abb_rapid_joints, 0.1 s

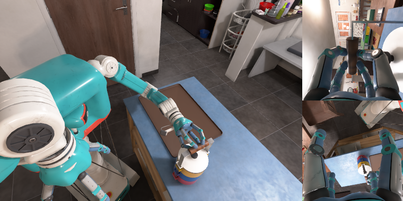R joints 116 44 -61 82 118 -115 -17, 403 -111 1263, 0 0 -100, 0 100 0, 126, tips 0 -73 123, 72 0 123, 0 72 123, -72 0 123. L joints 20 37 -12 119 -153 32 -117, 564 221 1063, 89 -45 2, -31 -64 -70, 26, tips 0 18 122, 21 0 122, 0 -21 123, -19 0 122. Torso joints 438. Base. Camera 585 -119 1632, -39 55 -74, 81 59 2
T_ROB_R: MoveAbsJ [115.7,44.3,-60.7,81.7,118.2,-114.7,-17.2], vmax, fine, tool0;
T_ROB_R: g_MoveTo 126.1;
T_ROB_R: Set_thumb [0.0,-72.6,123.2];
T_ROB_R: Set_index [72.4,0.0,123.3];
T_ROB_R: Set_middle [0.0,72.4,123.3];
T_ROB_R: Set_ring [-72.4,0.0,123.3];
T_ROB_L: MoveAbsJ [20.4,36.7,-12.3,118.7,-152.9,31.8,-116.8], vmax, fine, tool0;
T_ROB_L: g_MoveTo 26.0;
T_ROB_L: Set_thumb [0.0,18.3,121.7];
T_ROB_L: Set_index [20.9,0.0,122.5];
T_ROB_L: Set_middle [0.0,-21.2,122.8];
T_ROB_L: Set_ring [-18.8,0.0,122.1];
Set_torso [437.7];
Set_base [0.0,0.0,0.0];

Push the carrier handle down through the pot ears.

T_ROB_R: MoveAbsJ [115.8,44.2,-60.7,81.5,118.2,-114.8,-17.3], vmax, fine, tool0;
T_ROB_L: MoveAbsJ [21.1,37.2,-12.3,118.9,-152.2,33.4,-116.3], vmax, fine, tool0;
T_ROB_L: g_MoveTo 11.4;
T_ROB_L: Set_thumb [0.0,-11.4,99.9];
T_ROB_L: Set_index [-20.2,0.0,87.4];
T_ROB_L: Set_middle [0.0,21.1,86.6];
T_ROB_L: Set_ring [21.2,0.0,87.1];
